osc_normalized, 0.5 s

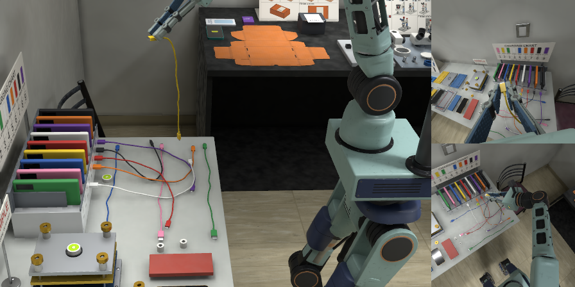R 559 -166 474, 67 35 -65, 46 -89 -1, 15. Base. Camera 532 1285 1041, -8 -84 -53, -100 7 4

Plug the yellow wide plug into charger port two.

[0.011, 0.012, -0.354, -0.004, 0.024, -0.195, 1.00, 0.000, 0.000, 0.000]
